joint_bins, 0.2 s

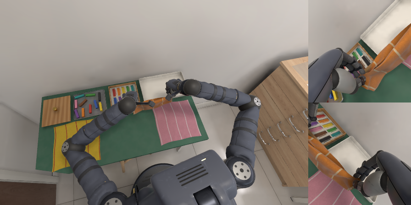R joints 86 45 -69 117 -114 88 -125, 518 -131 169, -1 0 -100, 97 23 -1, 3, tips 16 38 124, 21 54 126, 4 57 125, -13 50 121, -28 52 109. L joints 72 30 -58 115 51 -98 56, 522 69 139, 0 -1 -100, -97 23 0, 1, tips 16 -42 122, 21 -58 124, 4 -58 124, -12 -54 122, -28 -56 109. Torso joints 535. Base. Camera 110 106 924, 45 -16 -88, -28 -96 3

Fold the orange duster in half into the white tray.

130 113 124 134 123 136 146 2 128 128 128 128 128 128 128 128 128 128 128 128 128 128 128 121 147 135 146 132 129 127 0 128 128 128 128 128 128 128 128 128 128 128 128 128 128 128 128 128 128 128
